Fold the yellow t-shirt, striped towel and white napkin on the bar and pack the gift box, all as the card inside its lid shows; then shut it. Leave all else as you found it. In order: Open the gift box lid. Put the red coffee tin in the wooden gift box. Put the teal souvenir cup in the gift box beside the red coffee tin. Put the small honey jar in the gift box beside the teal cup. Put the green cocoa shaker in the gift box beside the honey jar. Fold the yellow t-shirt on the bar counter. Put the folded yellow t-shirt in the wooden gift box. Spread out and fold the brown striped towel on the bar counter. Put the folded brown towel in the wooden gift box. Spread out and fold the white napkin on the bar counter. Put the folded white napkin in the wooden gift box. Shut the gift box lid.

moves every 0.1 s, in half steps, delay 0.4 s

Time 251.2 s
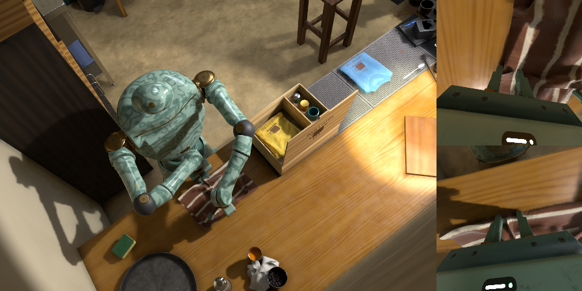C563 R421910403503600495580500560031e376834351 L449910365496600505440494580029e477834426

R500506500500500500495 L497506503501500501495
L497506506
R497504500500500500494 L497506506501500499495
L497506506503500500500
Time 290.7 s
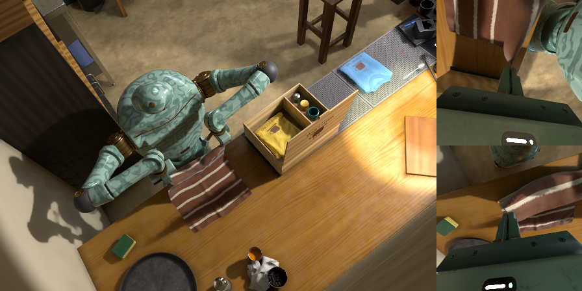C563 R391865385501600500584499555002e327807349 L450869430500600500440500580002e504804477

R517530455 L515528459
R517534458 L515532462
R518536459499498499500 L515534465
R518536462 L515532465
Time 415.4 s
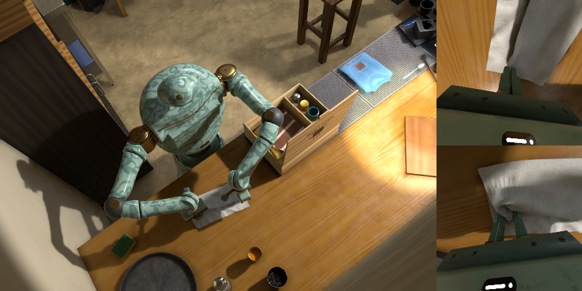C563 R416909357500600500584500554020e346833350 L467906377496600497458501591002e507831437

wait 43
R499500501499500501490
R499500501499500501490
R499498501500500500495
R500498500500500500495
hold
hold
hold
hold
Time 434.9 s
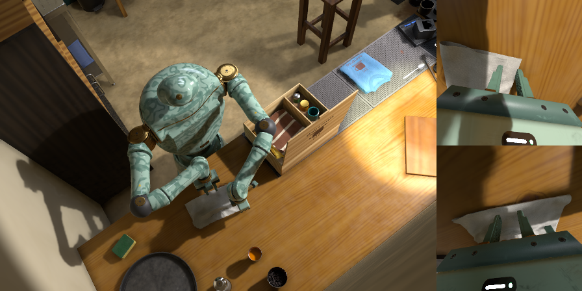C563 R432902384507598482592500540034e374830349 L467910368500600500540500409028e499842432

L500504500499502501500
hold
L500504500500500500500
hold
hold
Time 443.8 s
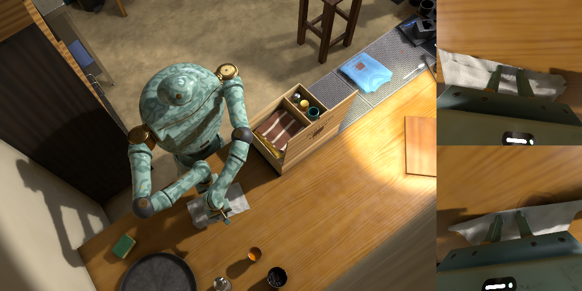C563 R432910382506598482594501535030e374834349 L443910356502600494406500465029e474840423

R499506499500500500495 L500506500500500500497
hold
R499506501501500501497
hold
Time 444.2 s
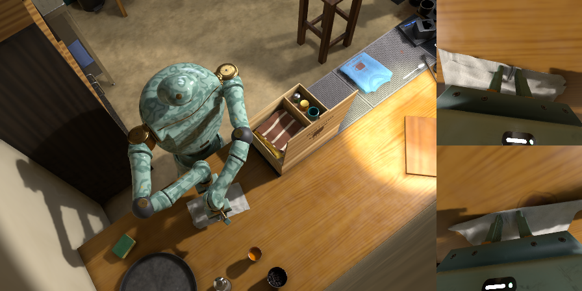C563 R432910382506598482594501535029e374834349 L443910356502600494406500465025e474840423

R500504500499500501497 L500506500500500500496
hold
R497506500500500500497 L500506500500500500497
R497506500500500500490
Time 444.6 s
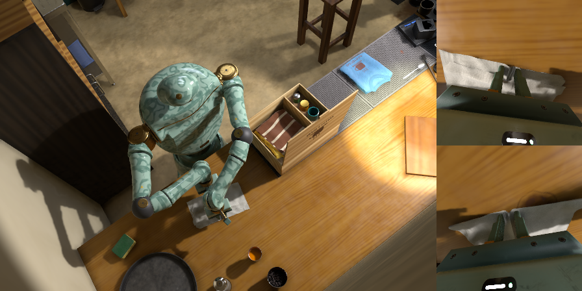C563 R432910382506598482594501535022e374834349 L443910356502600494406500465022e474840423

R497506500500500500497 L500504500500500500497
L500506500
hold
R500504500
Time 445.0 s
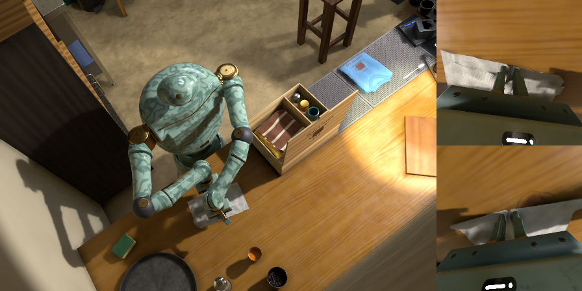C563 R432910382506598482594501535017e375834349 L443910356502600494406500465016e474840423

R500506500501500501493 L500506500500500500493
R499506499501498501493 L500506500500500500493
R499504499500498500493 L500506500500500500495
R500504500500500500500
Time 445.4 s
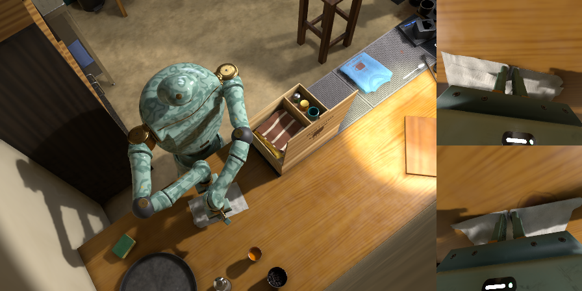C563 R432910383506598481594501534013e375834349 L443910356502600494406500465013e474840423

R499506499
hold
R500506500500500500495
hold
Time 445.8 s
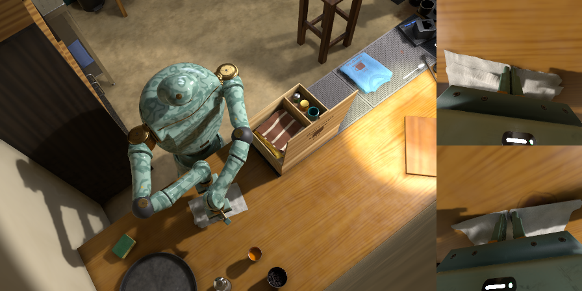C563 R432910382506598482594501535014e374834349 L443910356502600494406500465002e474840423

R497504500
hold
R497506500
hold
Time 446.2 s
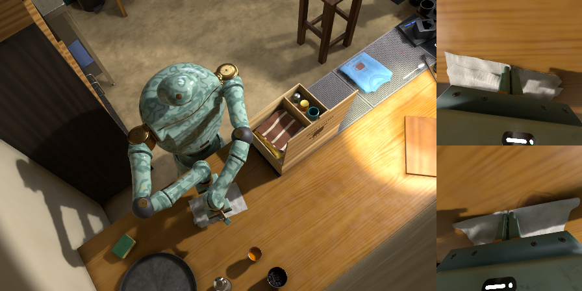C563 R432910382506598482594501535002e374834349 L443910356502600494406500465002e474840423

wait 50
R497494500500498503500 L500494500500498500500
R499484501500494503500 L497482500500496500500
R501466501500492500500 L499464501500494500500
R500454503499492499500 L500452503501492499500
R500448503499492499500 L501448504500494500500
R500450503 L501450504500496500500
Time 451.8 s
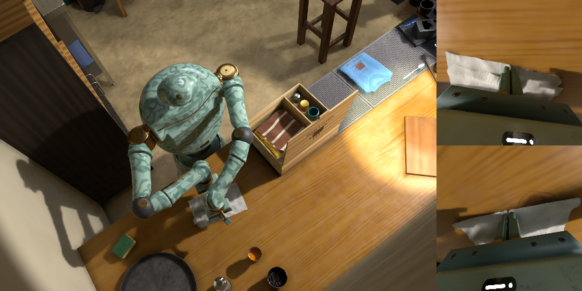C563 R432909382506598482593501536002e374834349 L444909356502600494407500464002e475840423

R501450504500496500500 L504450504499496499500
R500450503 L503450506499496499500
R500448503499498499500 L503448506
R501450504499496499500 L503450506499498499500
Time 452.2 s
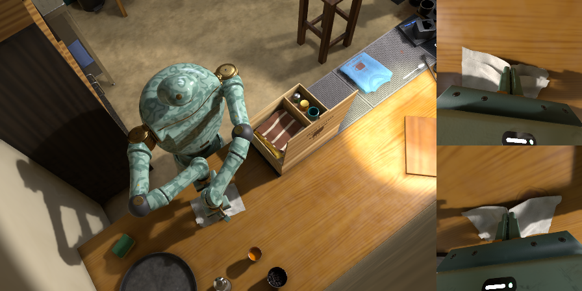C563 R432900383508598482591501541002e373828349 L444899356502600494408500460002e475834423

R503452508499496501500 L507450507499496499500
R504454510499494501500 L510454513499494499500
R509454514499494499500 L514454517499492501500
R510456516499492499500 L516456521500492500500
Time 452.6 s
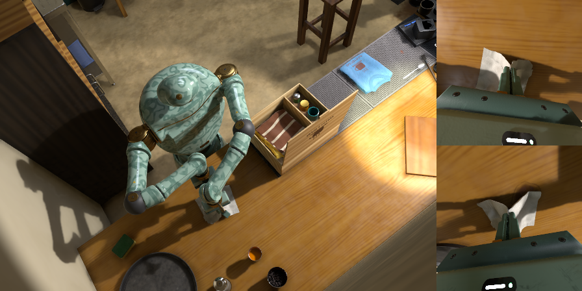C563 R432889383508598482590500543002e371822350 L444889357503600493409500458002e477828424

R510458518500492500500 L517456523500492500500
R510458518499492501500 L517456523499492499500
R510456518497492500500 L518456521499492499500
R511458520499492499500 L518458521499492499500
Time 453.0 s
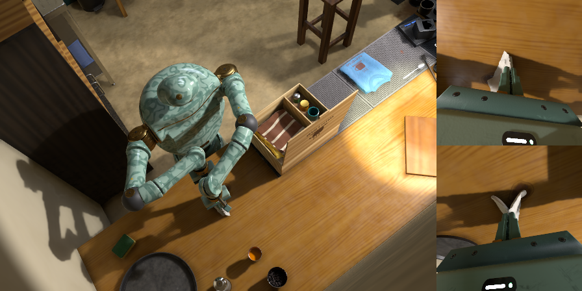C563 R434879385510598481589500546002e371816351 L447879360504600492411500454002e480821426

R514464523499492499500 L521464527500492500500
R517470528500492500500 L524470532500492500500
R520472531500492500500 L527472535500492500500
R519474532499492499500 L526474537499492499500
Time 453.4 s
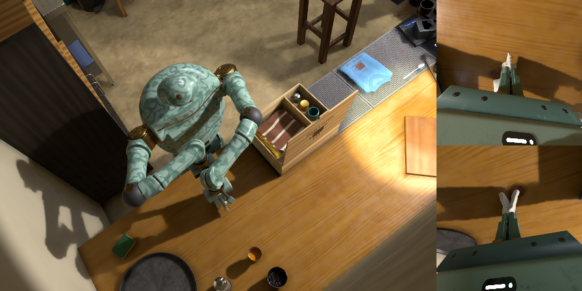C563 R436870389511597480586501552002e374810354 L450870364505599491414500449002e486814429

R517474531499492499500 L526474537500492497500
R517476531499492499500 L524474535501492499500
R516480524500492500500 L520478528500492500500
R511484517500494500500 L516486521500494500500
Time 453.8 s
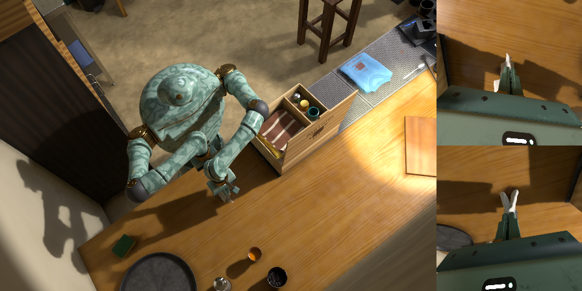C563 R440864395512597481583501556002e378806356 L455864371506599491417500444002e492809434

R504492510 L509492511
hold
hold
hold
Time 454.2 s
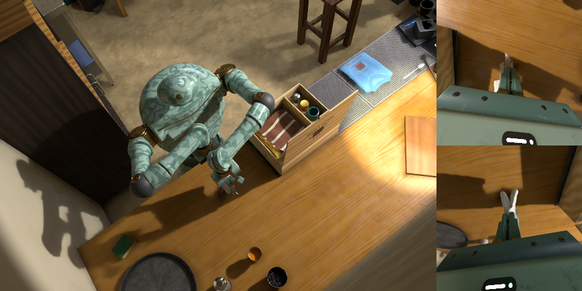C563 R443859400514597481579501561002e383802359 L460859377507599491420500440002e499805440

hold
hold
hold
hold
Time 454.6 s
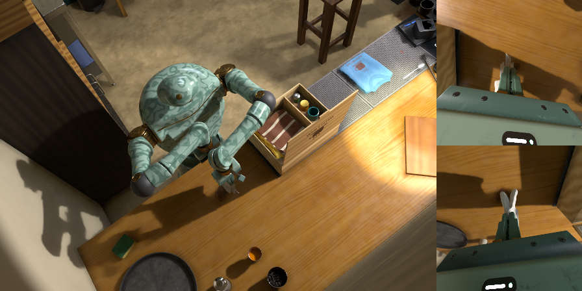C563 R443859401514597481579501561002e384801360 L461858378507599491421500439002e500804441

hold
hold
hold
hold
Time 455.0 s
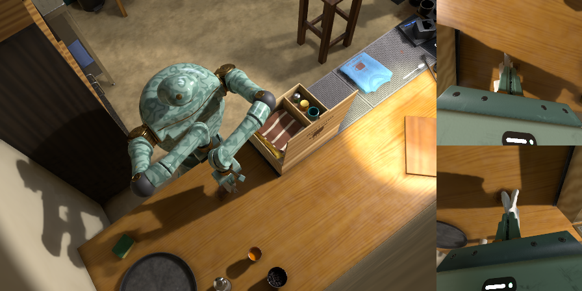C563 R443859401514597481579501561002e384801360 L461858378507599491421500439002e500804441

B500502500
B499509500
B497520500
B496530500
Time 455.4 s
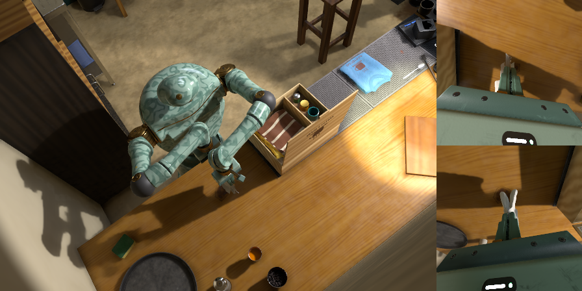C563 R443859401514597481579501561002e384801360 L461859378507599491421500439002e500804441

B495539500
B494547500
B493554500
B492557501
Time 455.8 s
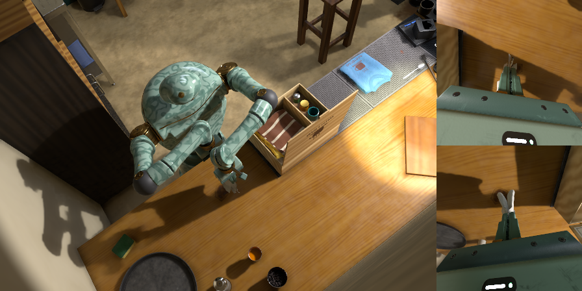C563 R447859404514597481579500561002e387801363 L464859382507599491421501439002e502804444

L500498503 B492559501
B492560501
R501498501 B492558500
B492555500
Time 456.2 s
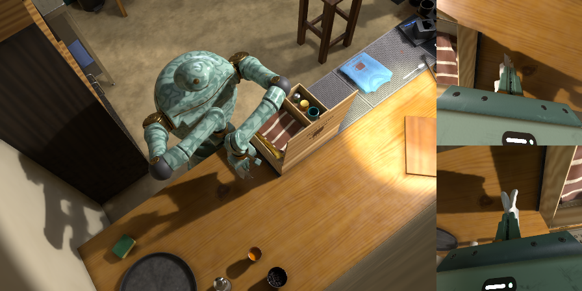C563 R462859419514597481579501561002e401801376 L479859396507599491421500439002e516804457

B493550500
B495542500
B496533500
B497524501
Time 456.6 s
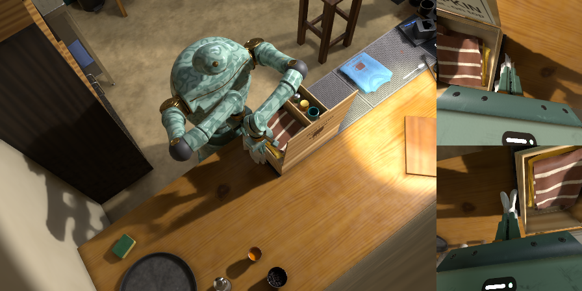C563 R480859437514597481579501562002e418801394 L497859414507599491421500439002e533804475

B498514501
hold
hold
hold
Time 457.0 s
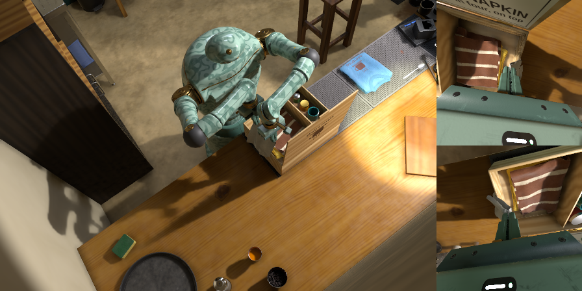C563 R492859449514597481579501562002e431801407 L509859426507599491421500439002e546804488

hold
hold
hold
hold
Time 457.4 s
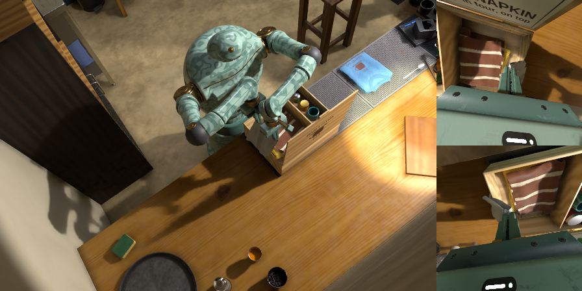C563 R493859450514597481579501562002e434801409 L510859427507599491421500439002e549804491

hold
hold
R504504504 L504504504
R509510508 L509510508
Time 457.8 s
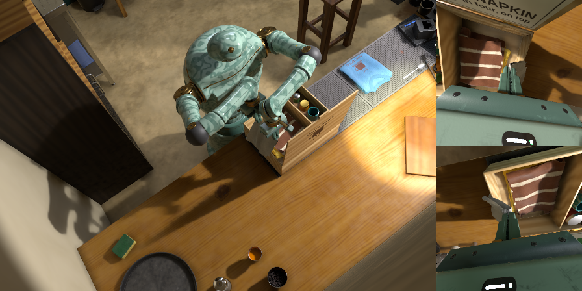C563 R493859450514597481579501562002e434801409 L510858428507599491421500439002e549804491

R516516515 L517516514
R520518517 L521518518
R521522518 L523522520
R521522518 L523522520
R523522520 L523524520
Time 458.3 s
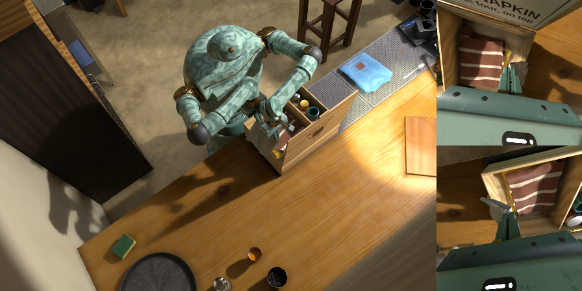C563 R494860451514597481579501562002e436802409 L511860429507599491421500439002e550805491

R523522520 L523522520
R521522521 L521522521
R520522520500500497500 L523522520
R521522518 L521522518
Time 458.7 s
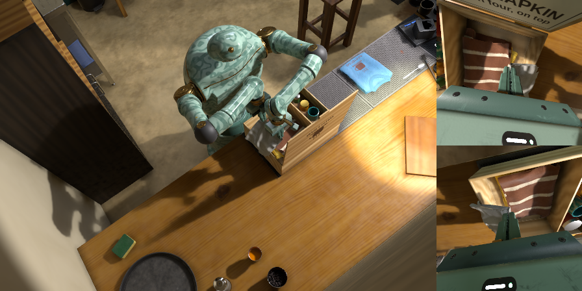C563 R499865455514597481579501562002e442803411 L516865433507599491421500439002e556807494

R521522518 L521522518
R518518515 L517518517
R511512511 L513512513
R506504506 L506506506499498499500
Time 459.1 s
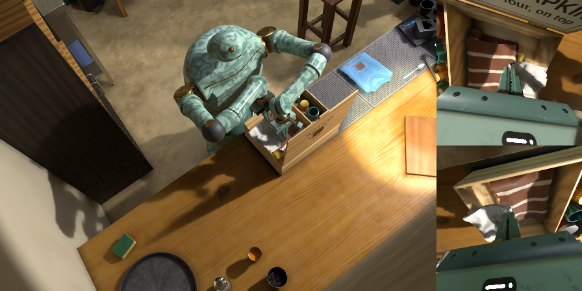C563 R503870459515597481579500562002e449806413 L521870437507599491421500439002e561810498

hold
L499500501500500500500
R499500501
hold
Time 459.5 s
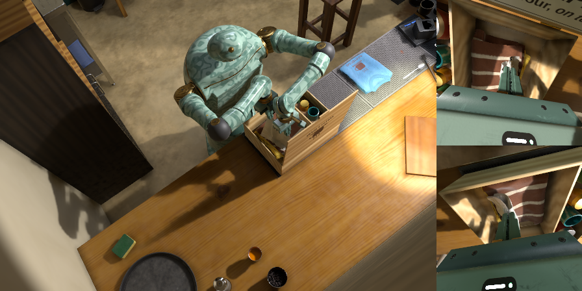C563 R507873462515597481579500562002e454808416 L524873440507599491421500439002e565812500

L500498500
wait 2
R506502506 L506502506
R513504510 L511504511
R518508515 L520508517
R523512520 L526510520
